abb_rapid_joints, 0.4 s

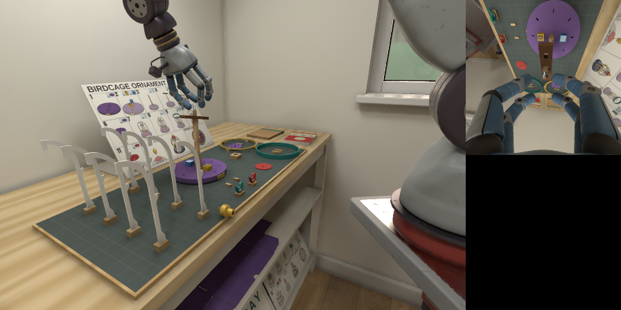R joints 34 32 87 -26 72 11, 702 -405 1021, -36 -25 -90, 79 -59 -16, 31, tips 19 -25 146, 18 22 146, -18 22 146, -18 -22 146. Torso joints 378. Base. Camera 641 311 1105, -4 -94 -33, -100 5 -2
MoveAbsJ [34.4,32.0,87.5,-25.7,72.4,10.8], vmax, fine, tool0;
g_MoveTo 30.7;
Set_thumb [18.6,-24.7,146.3];
Set_index [18.4,22.1,146.4];
Set_middle [-18.4,21.8,146.2];
Set_ring [-18.4,-21.9,146.3];
Set_torso [378.0];
Set_base [0.0,0.0,0.0];

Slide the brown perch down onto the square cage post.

MoveAbsJ [33.8,31.6,91.7,-27.9,66.4,14.6], vmax, fine, tool0;
g_MoveTo 21.4;
Set_thumb [18.6,-24.0,147.3];
Set_index [18.4,22.4,146.2];
Set_middle [-18.4,22.0,146.1];
Set_ring [-18.4,-22.1,146.2];
Set_base [0.0,-0.1,0.0];
